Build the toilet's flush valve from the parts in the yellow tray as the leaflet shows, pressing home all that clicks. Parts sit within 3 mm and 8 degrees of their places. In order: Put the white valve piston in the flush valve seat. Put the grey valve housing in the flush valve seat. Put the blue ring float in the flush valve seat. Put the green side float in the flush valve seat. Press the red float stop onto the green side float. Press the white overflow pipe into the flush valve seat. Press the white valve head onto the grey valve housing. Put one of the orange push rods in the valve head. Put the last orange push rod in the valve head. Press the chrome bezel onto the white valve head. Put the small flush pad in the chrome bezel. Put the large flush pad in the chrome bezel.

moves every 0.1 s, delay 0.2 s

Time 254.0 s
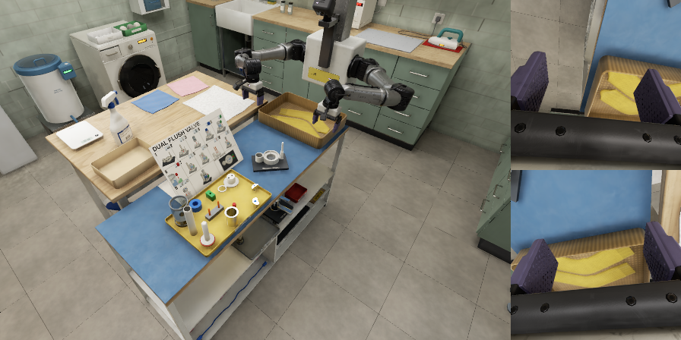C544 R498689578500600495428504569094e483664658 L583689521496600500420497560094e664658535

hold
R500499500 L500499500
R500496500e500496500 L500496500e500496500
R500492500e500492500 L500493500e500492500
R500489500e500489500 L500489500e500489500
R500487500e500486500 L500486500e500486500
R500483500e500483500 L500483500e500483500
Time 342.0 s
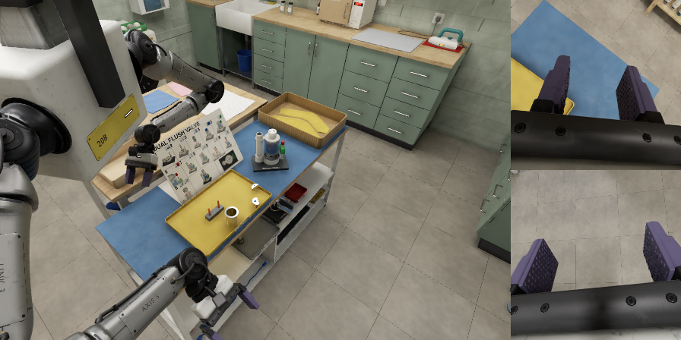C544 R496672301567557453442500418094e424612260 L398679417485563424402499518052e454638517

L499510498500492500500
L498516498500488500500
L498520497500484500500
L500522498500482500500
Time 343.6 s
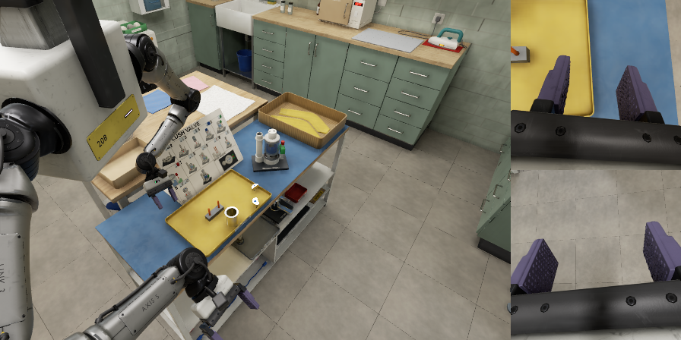C544 R496672301567557453442500418094e424612260 L421712421552563442425500433052e428650516

L548520515500483500490
L547519515500485500500
L544518514500486500496
L535514512501488500500
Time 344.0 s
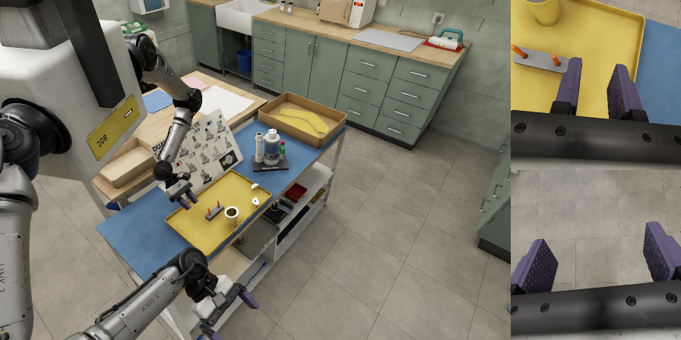C544 R496672301567557453442500418094e424612260 L442722428565563457445500416030e430650515

L524510508501492500500e508501495
L513505504500496500500
hold
hold
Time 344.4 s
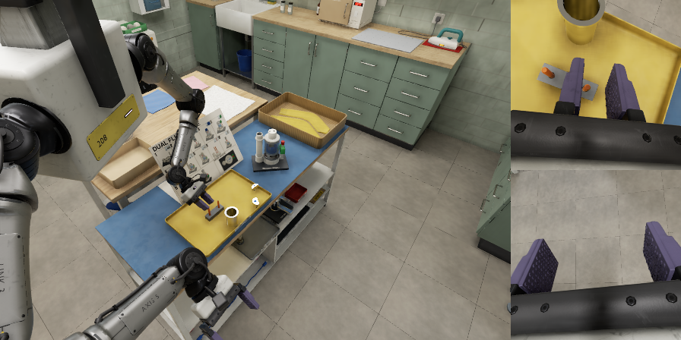C544 R496672301567557453442500418094e424612260 L456727432571563468459500409026e433651513

hold
L500507501
L499514503
L499516502
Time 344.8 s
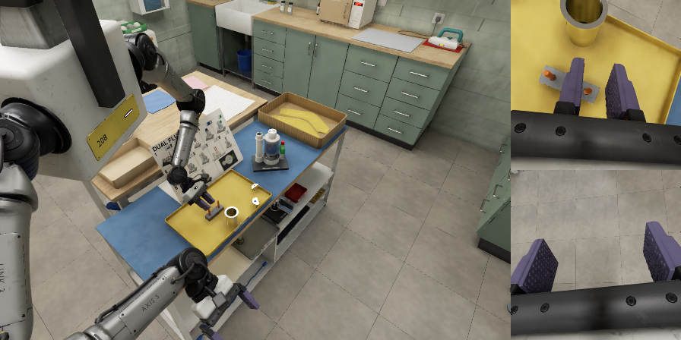C544 R496672301567557453442500418094e424612260 L456728433571563468459500409026e434651513

L499515500
L500512499
L500509500
L500505500
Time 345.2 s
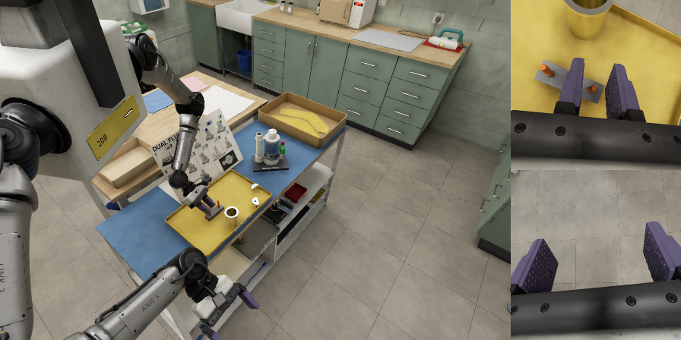C544 R496672301567557453442500418094e424612260 L456734433571563468459500409026e433653511

hold
L500500500
L500500501500500500474
hold
L500500500
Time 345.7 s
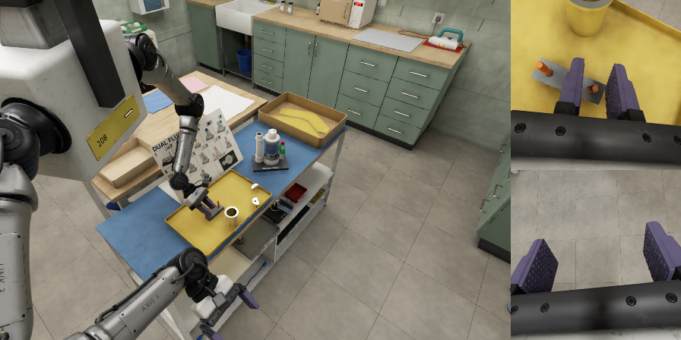C544 R496672301567557453442500418094e424612260 L456736433571563468459500409026e432654509

hold
hold
hold
L500499500
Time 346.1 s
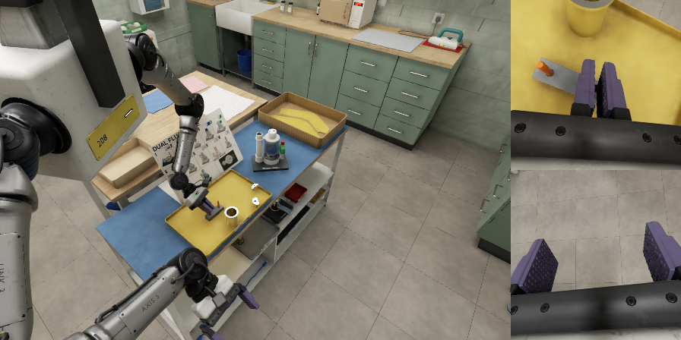C544 R496672301567557453442500418094e424612260 L456736433571563468459500409007e432654509

L500492500
L500484500
L502475503500499500500
L505468507500498500500
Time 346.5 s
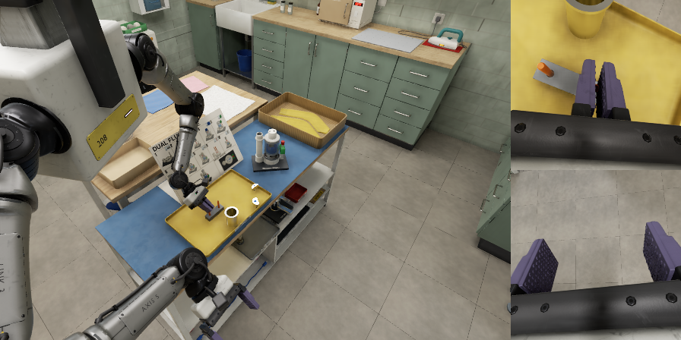C544 R496672301567557453442500418094e424612260 L456734433571563468459500409006e432653510

L513464517500495500500
L522466528500492499500
L528472537500490499500e510472525
L530478541500489500500
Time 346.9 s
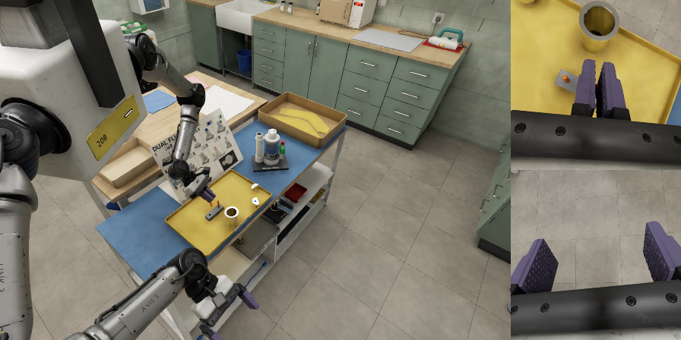C544 R496672301567557453442500418094e424612260 L460720438572563472464500407006e434647518

L532481542500488500500
L531482542500487500500
L531482542500488500500
L531482543500488500500
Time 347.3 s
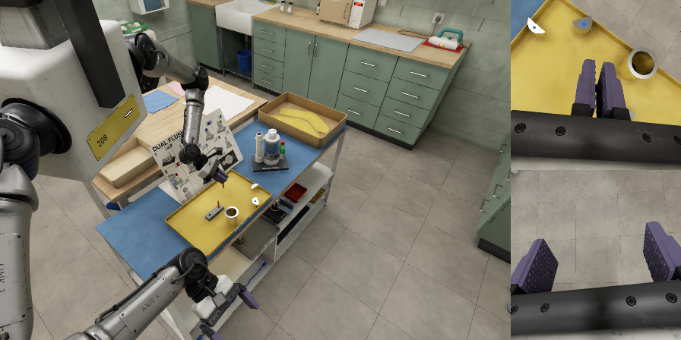C544 R496672301567557453442500418094e424612260 L473710456576563485481500402006e437634528

L531482543501488499500
L531482542501488499500
L531481542500488500500
L531481543500488500500
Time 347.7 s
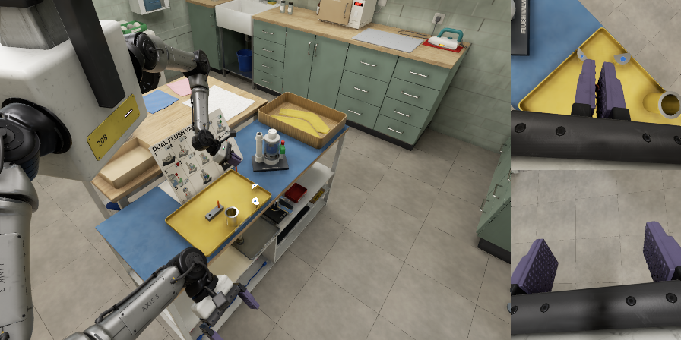C544 R496672301567557453442500418094e424612260 L486702475578563499499500400006e438621536

L530481543500488500500
L530482542500488500500
L530482542500488500500
L530481542500488500500
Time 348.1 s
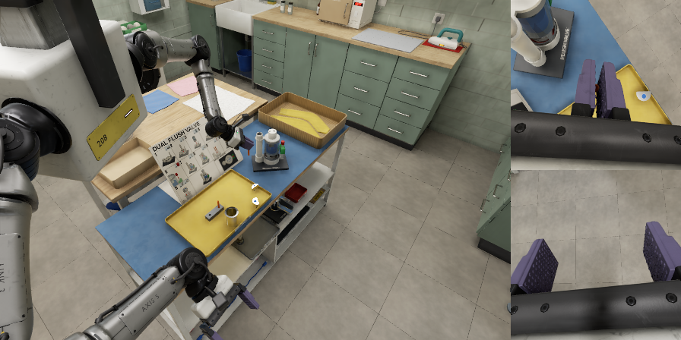C544 R496672301567557453442500418094e424612260 L499694494577563513517500401006e439609541

L530481542501488500500
L530482542501488500500
L529483540500488500500
L525486537500489500500
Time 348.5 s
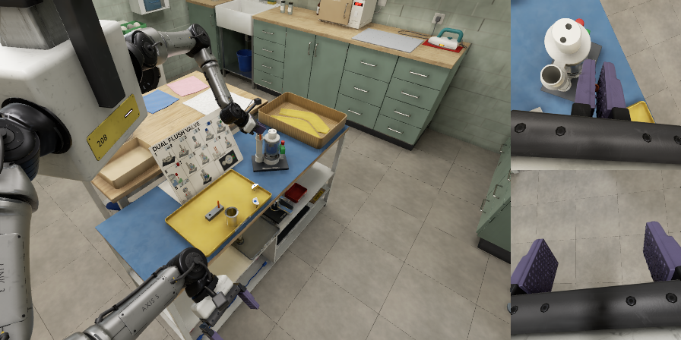C544 R496672301567557453442500418094e424612260 L513686513573563527535500406006e440600544

L517498524500493500500
L508509512500497500500
L503509503500499500500
hold
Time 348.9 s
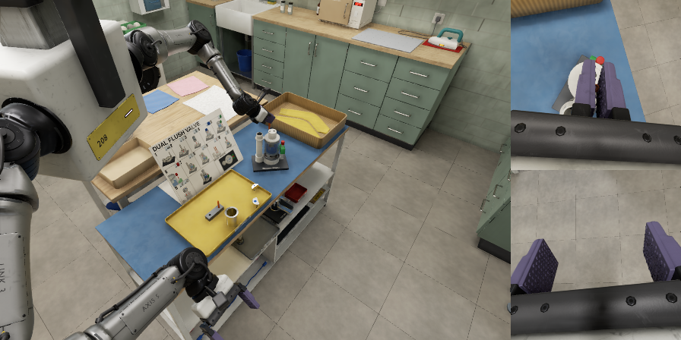C544 R496672301567557453442500418094e424612260 L522682526569563536547500412006e441597544

hold
L500500500
L500501500
L500503500
L500506500
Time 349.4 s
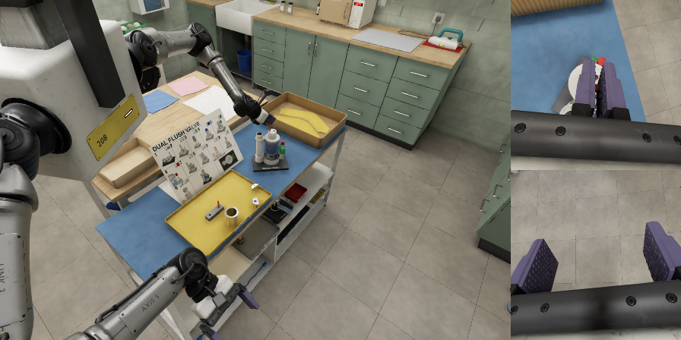C544 R496672301567557453442500418094e424612260 L522684527568563537547500412006e441599544

L500508500
L500510500
L500513500
L499515500e505509496
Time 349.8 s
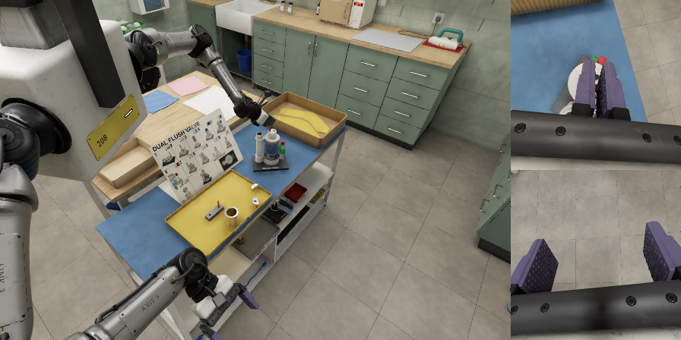C544 R496672301567557453442500418094e424612260 L522686527568563537547500412006e442601543

L499513500e505507496
L500509499
L500505500
hold
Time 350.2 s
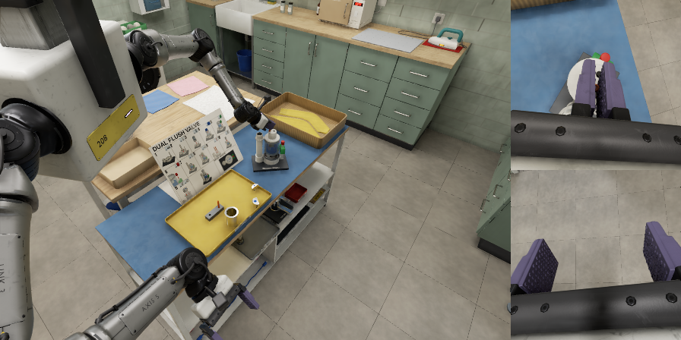C544 R496672301567557453442500418094e424612260 L522692527568563537547500412006e443604542

hold
L500500500500500500511
hold
hold
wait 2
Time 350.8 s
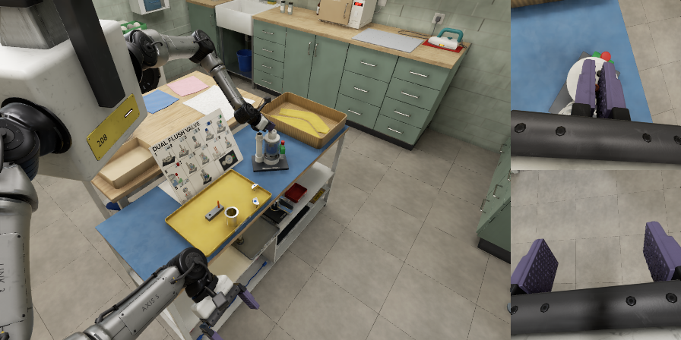C544 R496672301567557453442500418094e424612260 L522693527568563537547500412006e443605541

hold
L500494499
L500483499
L494482492500501500500
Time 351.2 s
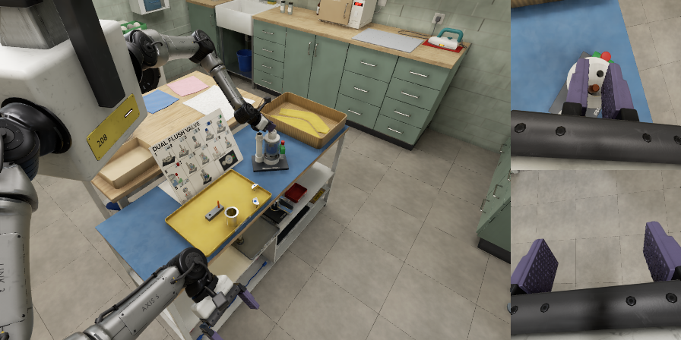C544 R496672301567557453442500418094e424612260 L522693527568563537547500412017e443605541

L484492479500503501500
L476505466500504501503
L473515461500505501500
L473521460499506501500
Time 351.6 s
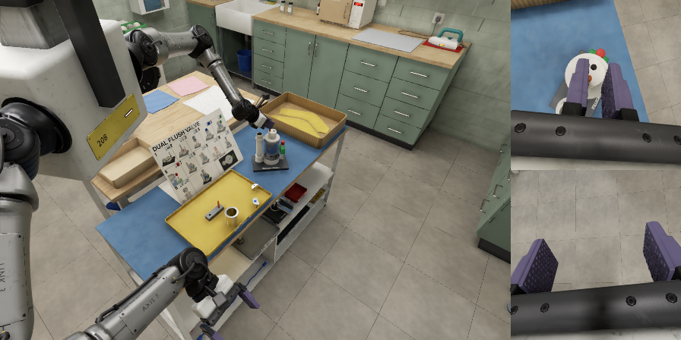C544 R496672301567557453442500418094e424612260 L519688522569564535545500411017e442601543

L472522460499506502500
L472522460500505502504
L472522461500505501500
L472522460499506501500
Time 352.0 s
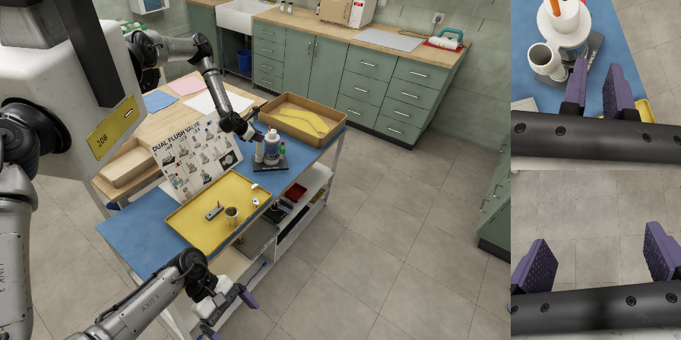C544 R496672301567557453442500418094e424612260 L507695505570565529538500407020e442609541

L472522460499506502500
L472522460500505502500e501528485
L472521460500505501500
L473521460499506501503
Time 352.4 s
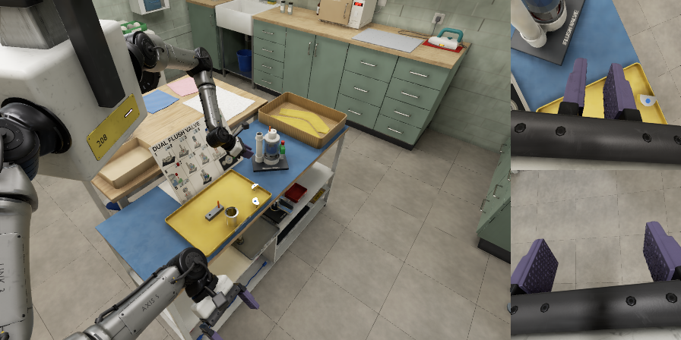C544 R496672301567557453442500418094e424612260 L495705487571567523530501405021e441621535

L471522461499506502500
L472522461499505502500
L472522460500505502500
L472521460500506501500
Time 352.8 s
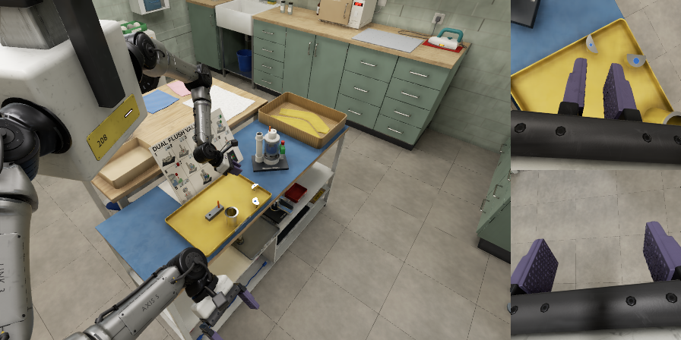C544 R496672301567557453442500418094e424612260 L483714470571568516522500402021e440634527

L473520462499505501500
L477517468499504501500
L483513476500504501500e498516482
L489509485500503501500
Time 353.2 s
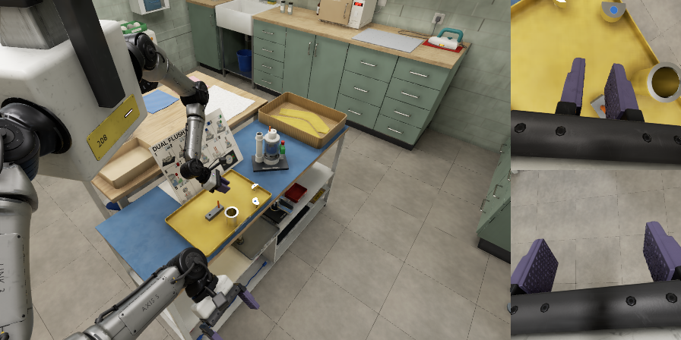C544 R496672301567557453442500418094e424612260 L471724452571570510514500401024e437647516

hold
hold
hold
L500500500
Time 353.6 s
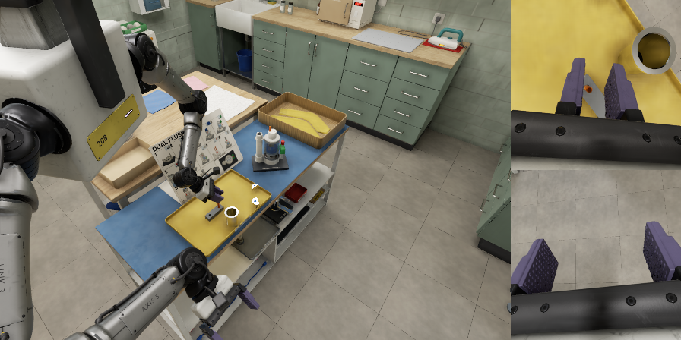C544 R496672301567557453442500418094e424612260 L466728445571570507510500401024e436652511

L500501500
L500509501
L500517502
L500517501
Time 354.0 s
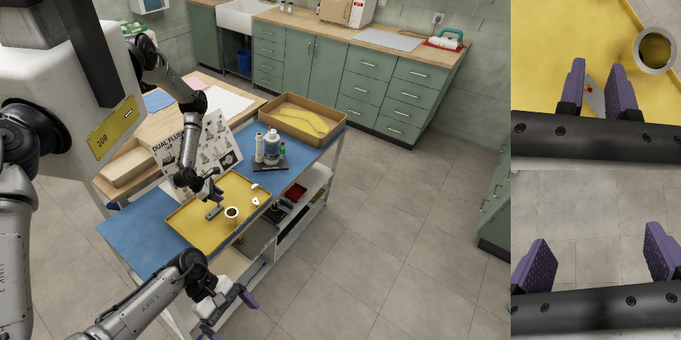C544 R496672301567557453442500418094e424612260 L466728445570571507510500401024e436652511

L499513500
L500507500
L500502500
hold
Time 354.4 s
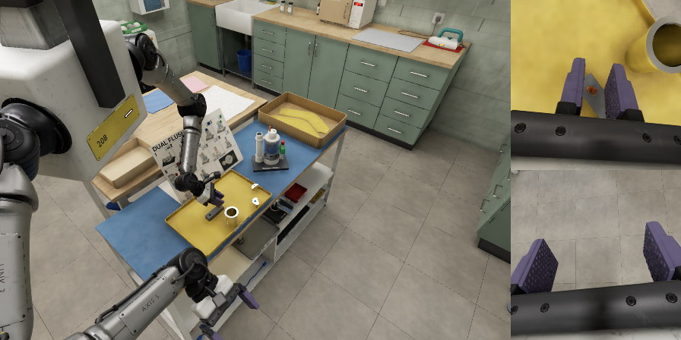C544 R496672301567557453442500418094e424612260 L466735446570571507510500401024e435654508

L500500500500500500476
hold
hold
hold
hold
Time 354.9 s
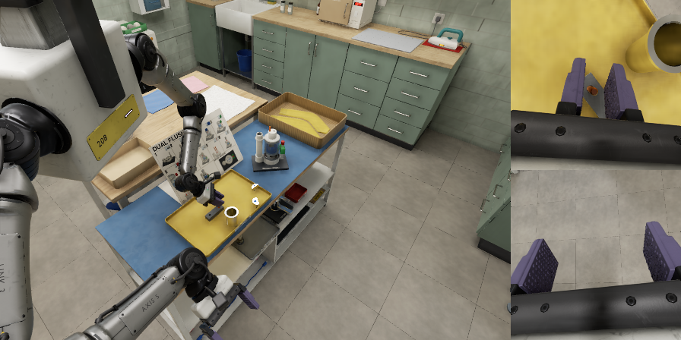C544 R496672301567557453442500418094e424612260 L466735446570571507510500401019e435654508

hold
L500498500
L500492500
L501485501
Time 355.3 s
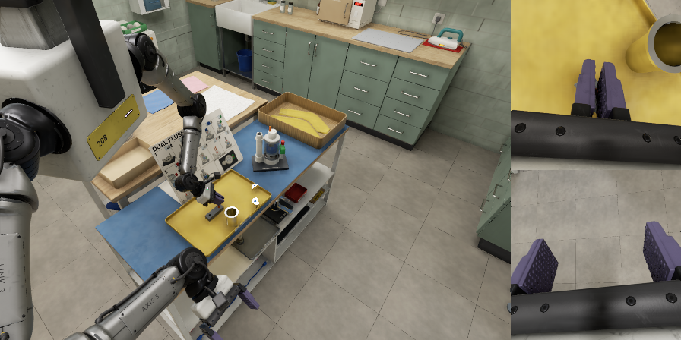C544 R496672301567557453442500418094e424612260 L466735446570571507510500401007e435654508

L502475502
L505466505
L512462515
L520462525
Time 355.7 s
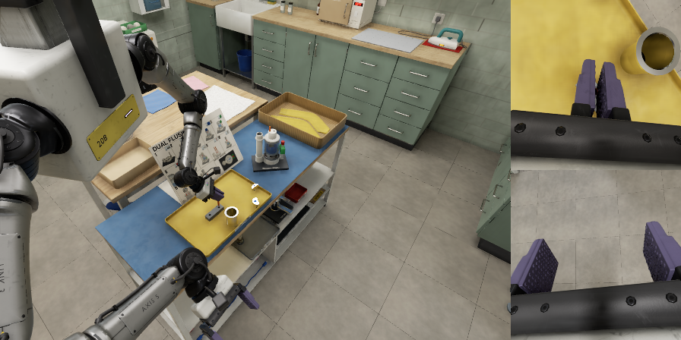C544 R496672301567557453442500418094e424612260 L466727446570571507510500401007e436652511

L526467533
L530473537
L531476538
L531475538
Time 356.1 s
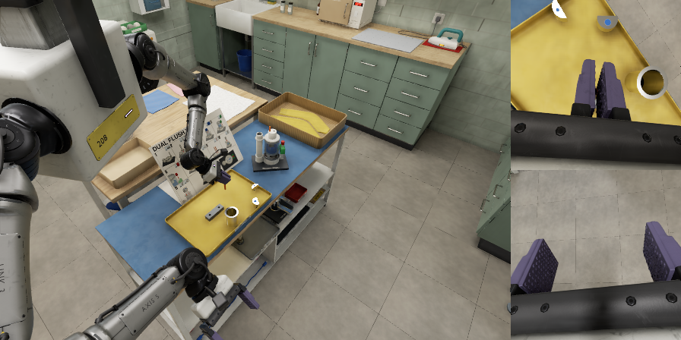C544 R496672301567557453442500418094e424612260 L475711458570571507510500401007e439639523

L530475538
L530476538
L530475538
L530475538
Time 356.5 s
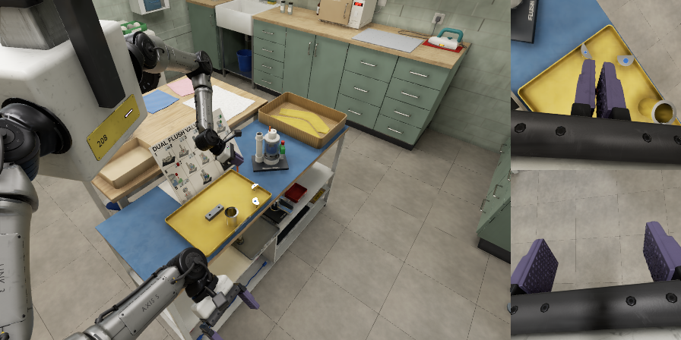C544 R496672301567557453442500418094e424612260 L488701475570571507510500401007e441622535

L531475538
L530476538
L530476538
L530475538
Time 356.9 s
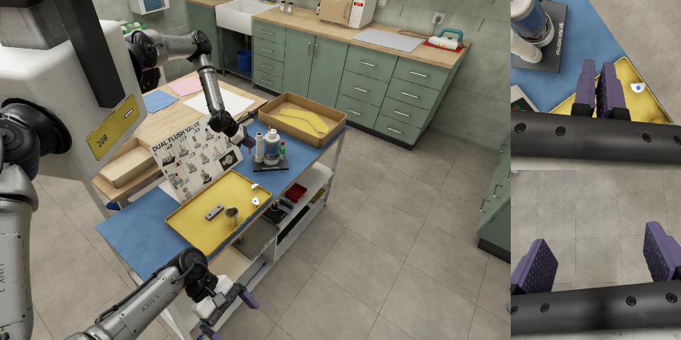C544 R496672301567557453442500418094e424612260 L502690491570571507510500401007e441605542

L530475537
L530476538
L531477539
L530482538
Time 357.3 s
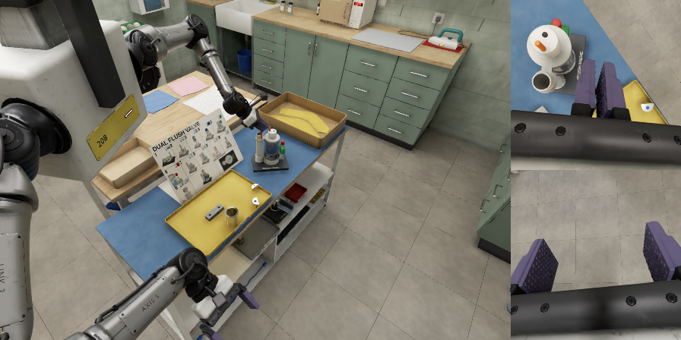C544 R496672301567557453442500418094e424612260 L515679508570571507510500401007e439592546

L526500532
L520519525
L511525514
L503522505
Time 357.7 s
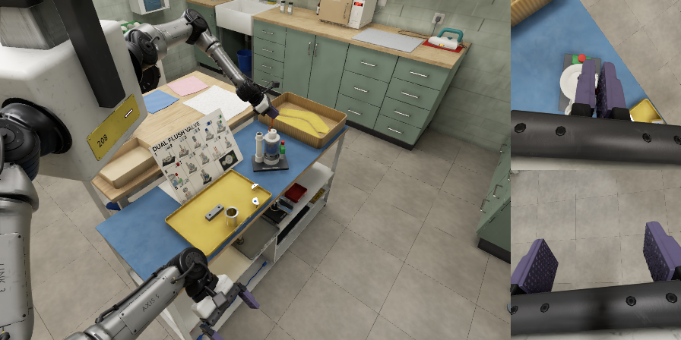C544 R496672301567557453442500418094e424612260 L527676524570571507510500401007e438588546

L500513500
L500505499
L500501500
hold
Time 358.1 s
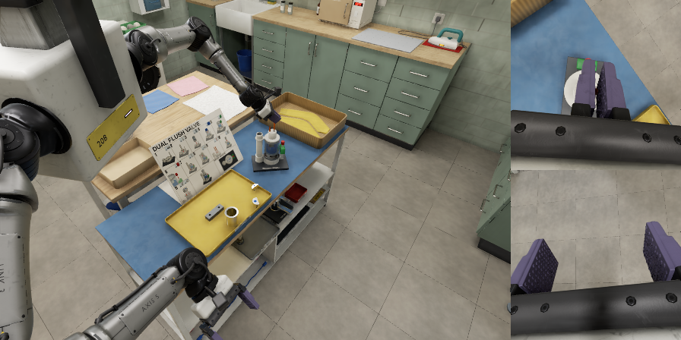C544 R496672301567557453442500418094e424612260 L529683526571571507510500401007e441594545

L499501500
L499503500
L500506500
L500508500
L500509500
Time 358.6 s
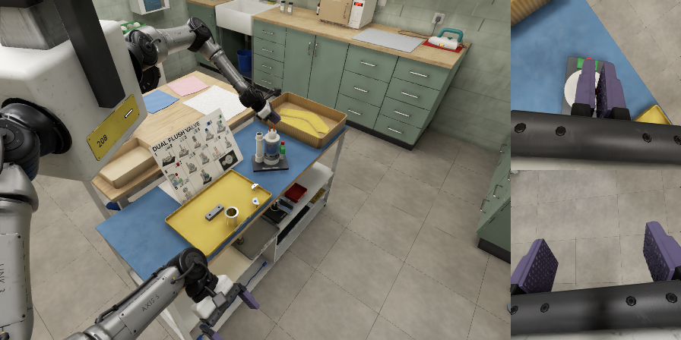C544 R496672301567557453442500418094e424612260 L528684526570571507510500401007e441595545

L500513500
L500516500
L500514499
L500509500e505505497
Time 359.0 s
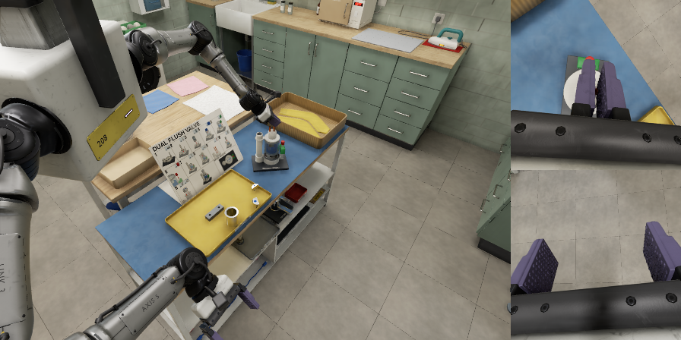C544 R496672301567557453442500418094e424612260 L529689526570571507510500401007e442598544

hold
L500501500
hold
hold
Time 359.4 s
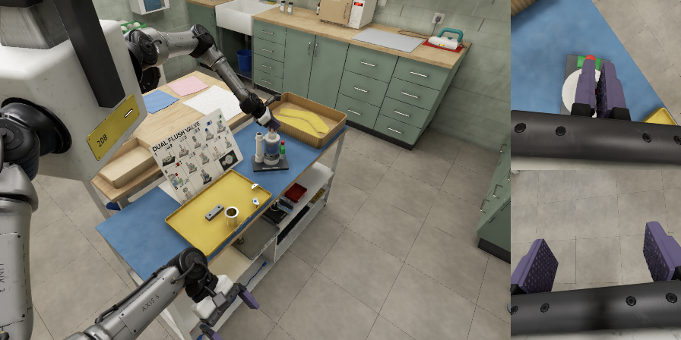C544 R496672301567557453442500418094e424612260 L529692526570571507510500401007e443600543

L499500500500500500511
hold
hold
L500500500
L501498500
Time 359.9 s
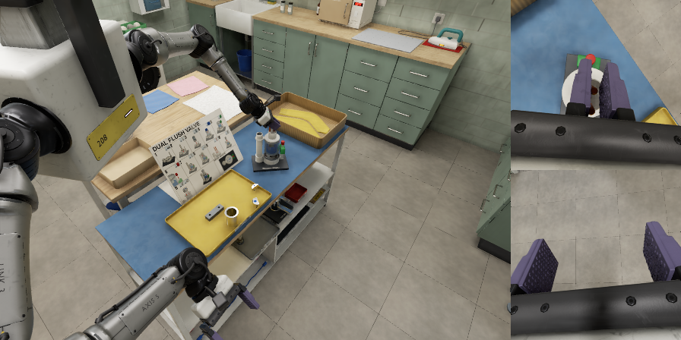C544 R496672301567557453442500418094e424612260 L528692526570571507510500401017e443600543

L500488499
L498478497500500500505
L493476485
L487481471500500499506
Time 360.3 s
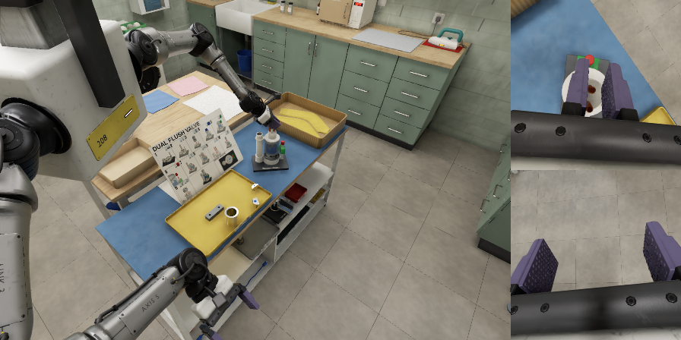C544 R496672301567557453442500418094e424612260 L528689526570571507510500401022e443599543

L481497461
L479513457500500499506
L479520455500500498500
L478520455500500498505
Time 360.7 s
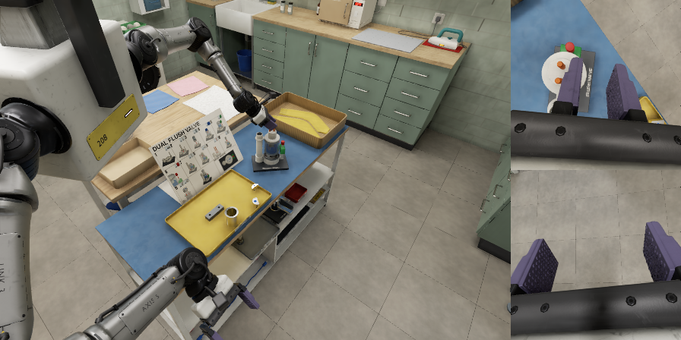C544 R496672301567557453442500418094e424612260 L522684513571570508510500401033e441595545

L478520455
L479520455500500499506
L479520455
L478520456500500498506
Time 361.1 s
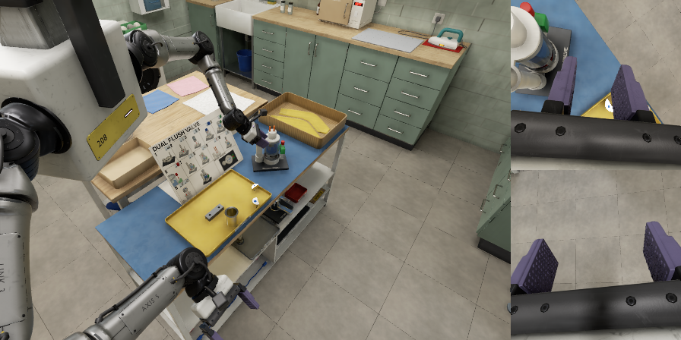C544 R496672301567557453442500418094e424612260 L513693493573568508510500401044e443606541

L478520456e506535480
L478520455500500499506
L479519455500500499500
L477521456500500499506
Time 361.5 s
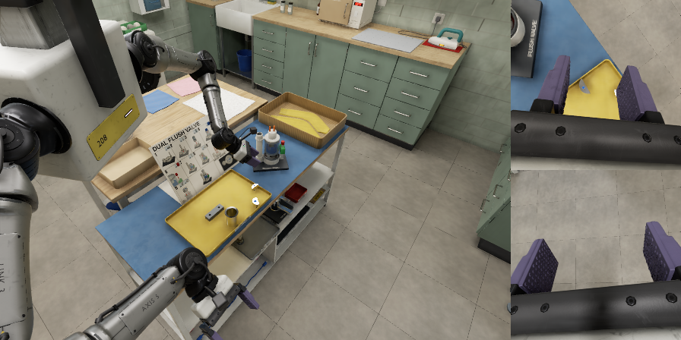C544 R496672301567557453442500418094e424612260 L503702473574567508510500401056e445622533

L478520456500500498500
L478520455500500498505
L479520455
L478520456500500499506
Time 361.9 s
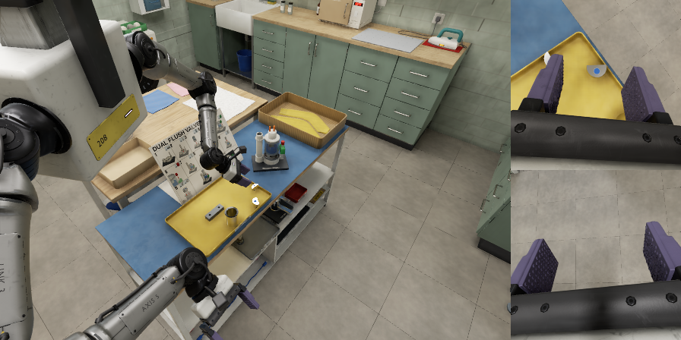C544 R496672301567557453442500418094e424612260 L494710454576565508511500401068e445638522

L479519457
L480519461500500499500e495525465
L487519473
L493518485
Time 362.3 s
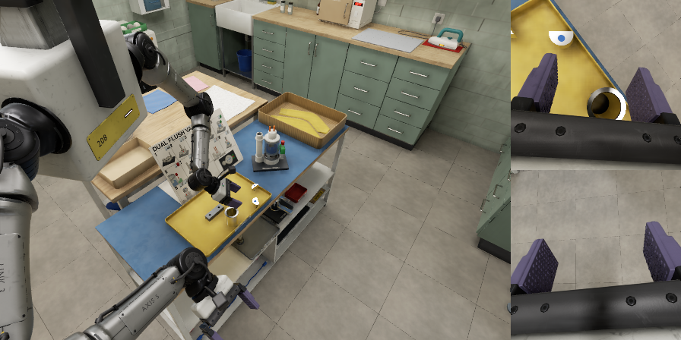C544 R496672301567557453442500418094e424612260 L484719434577564508511500401075e443653506

L497512495
hold
hold
hold
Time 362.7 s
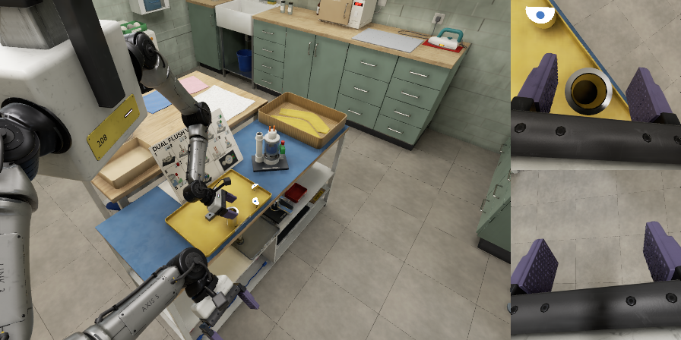C544 R496672301567557453442500418094e424612260 L482725428577563508511500401075e441659497

hold
L500506501
L500513502
L500516501
L500515500
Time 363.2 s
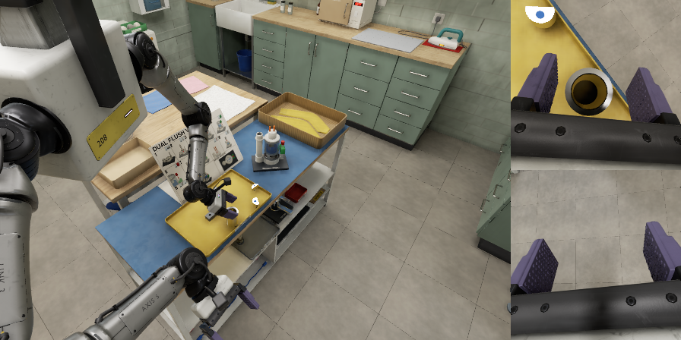C544 R496672301567557453442500418094e424612260 L482726429577563508511500401075e441659497

L500513500
L499509500
L499505500
hold
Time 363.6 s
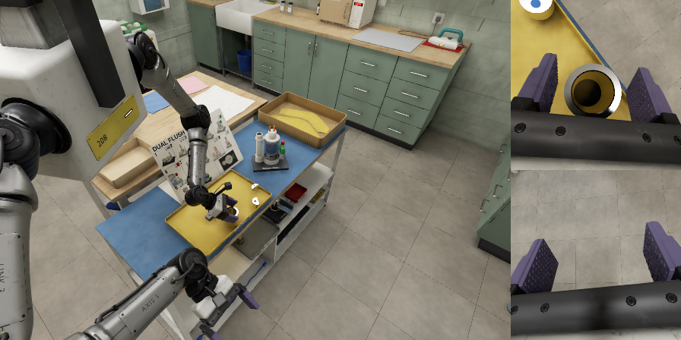C544 R496672301567557453442500418094e424612260 L482733429577563508511500401075e440660494

hold
L500499500500500500460
L500500500500500500460
L500500500500500500460
hold
